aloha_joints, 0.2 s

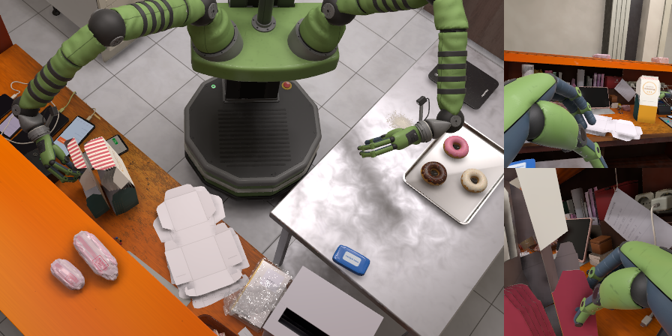R joints 32 45 -39 80 -91 -82 95, 579 -616 89, 28 69 -67, 96 -15 25, 0, tips 15 31 147, 23 44 144, 6 46 143. L joints 32 27 13 99 -122 -69 91, 594 248 243, -14 -75 -64, -70 54 -48, 50, tips 15 -9 146, 23 -74 144, 6 -74 144. Torso joints 423. Camera 1473 -250 1765, -47 9 -88, 6 100 7
[0.561, 0.477, 0.222, 1.723, -2.126, -1.203, 1.591, 0.42, 0.015, -0.009, 0.146, 0.023, -0.074, 0.144, 0.006, -0.074, 0.144, 0.558, 0.784, -0.679, 1.403, -1.597, -1.428, 1.650, 0.00, 0.015, 0.031, 0.147, 0.023, 0.044, 0.144, 0.006, 0.046, 0.143, 0.423]

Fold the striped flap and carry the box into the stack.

[0.561, 0.477, 0.222, 1.723, -2.126, -1.203, 1.591, 0.42, 0.015, -0.008, 0.146, 0.023, -0.074, 0.144, 0.006, -0.074, 0.144, 0.525, 0.773, -0.672, 1.449, -1.584, -1.395, 1.626, 0.00, 0.017, 0.042, 0.146, 0.021, 0.036, 0.140, 0.006, 0.042, 0.141, 0.423]
